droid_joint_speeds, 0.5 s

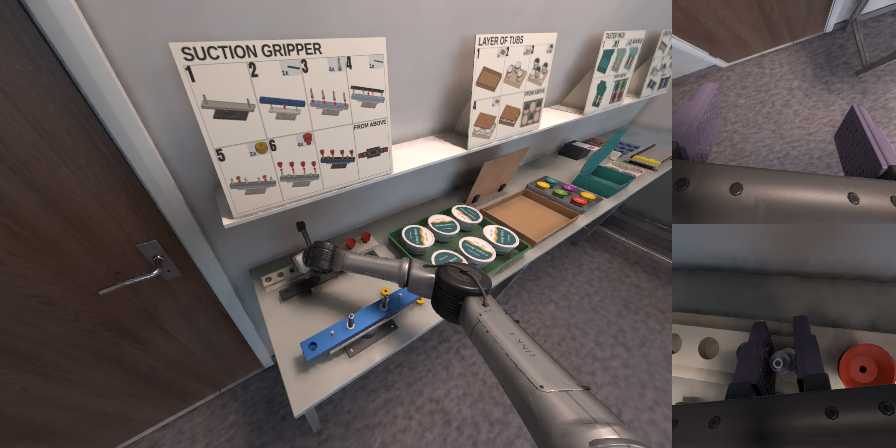R joints 69 27 -82 73 -138 43 42, 730 -123 51, 70 23 -68, 32 -95 1, 18. L joints 66 122 -40 137 -73 64 0, 293 457 370, 62 -4 -79, -34 -91 -22, 94. Torso joints 332. Base. Head -24 42. Camera 237 -34 639, 68 -30 -67, -41 -91 0

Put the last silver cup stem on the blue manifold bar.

[0.03, 0.01, 0.01, 0.03, 0.03, 0.04, -0.01, 1.00, 0.00, 0.00, 0.00, 0.00, 0.00, 0.00, 0.00, 0.00, 0.000, 0.000, 0.000, 0.000, 0.00, 0.00]
